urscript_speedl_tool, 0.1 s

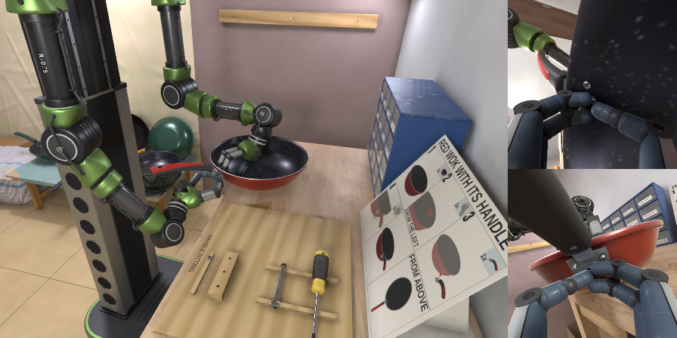R -98 510 859, 79 -34 51, 60 24 -77, 0, tips 0 -8 130, 12 8 130, -12 2 128. L -89 502 854, -71 42 -57, 28 91 31, 0, tips 0 8 127, 12 -9 130, -12 -6 129. Base. Camera 1439, 1 49 87, 100 -2 0

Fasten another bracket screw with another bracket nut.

speedl(in_tool([0.000, 0.000, 0.000, 0.00, 0.00, 0.00]), a=5) # right
rq_move(255) # right
set_thumb([0.000, 0.004, -0.011]) # right
set_index([0.000, 0.002, 0.012]) # right
set_middle([0.000, 0.000, 0.000]) # right
speedl(in_tool([0.003, -0.005, -0.002, 0.18, 0.01, 1.27]), a=5) # left
rq_move(255) # left
set_thumb([0.000, 0.000, 0.000]) # left
set_index([0.000, 0.000, 0.000]) # left
set_middle([0.000, 0.013, -0.003]) # left
set_base([0.000, 0.000, 0.00])
